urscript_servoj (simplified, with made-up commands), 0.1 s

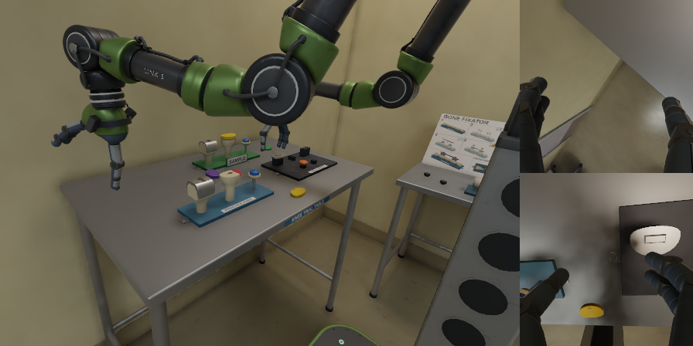R joints -5 12 82 44 -90 95, 543 -93 960, 1 8 -100, 1 -100 -8, 87, tips 0 -53 146, 12 52 147, -12 52 147. L joints 29 17 86 0 -109 0, 571 488 1019, 49 27 -83, -73 -40 -56, 126, tips 0 75 145, 12 -74 147, -12 -74 147. Torso joints 808. Base. Camera -65 633 1240, 62 -68 -38, -72 -69 6
right: servoj([-0.0842, 0.2159, 1.4266, 0.7750, -1.5666, 1.6649])
right: rq_move(78)
right: set_thumb([0.000, -0.053, 0.146])
right: set_index([0.012, 0.052, 0.147])
right: set_middle([-0.012, 0.052, 0.147])
left: servoj([0.4985, 0.3016, 1.5015, -0.0007, -1.9025, -0.0001])
left: rq_move(0)
left: set_thumb([0.000, 0.075, 0.145])
left: set_index([0.012, -0.074, 0.147])
left: set_middle([-0.012, -0.074, 0.147])
set_torso([0.808])
set_base([0.000, 0.000, 0.0000])

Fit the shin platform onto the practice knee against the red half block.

right: servoj([-0.0009, 0.2700, 1.3427, 0.6995, -1.6057, 1.5941])
set_base([0.000, 0.000, 0.0001])
